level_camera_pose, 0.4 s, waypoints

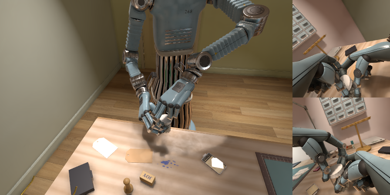R 47 490 478, 82 50 -28, -32 -1 -95, 38, tips 15 65 127, 26 119 128, 6 120 128, -10 64 58, -22 62 51. L 52 451 471, -1 100 2, 73 -1 68, 45, tips 16 -57 127, 25 -117 128, 7 -119 127, -9 -62 62, -22 -61 54. Camera 591, -3 60 80, 100 5 0
R512623370582550472468499405038t500500500i500500500m500500500r500500500l500500500 L513613368499600502573499568045t500500500i500500500m500500500r500500500l500500500

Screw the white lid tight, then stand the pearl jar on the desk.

R512622370582551472468499405023t502524495i498480496m500480495 L513612368499600502571499570053t500506500i500491500m500493500r500500503l501500502
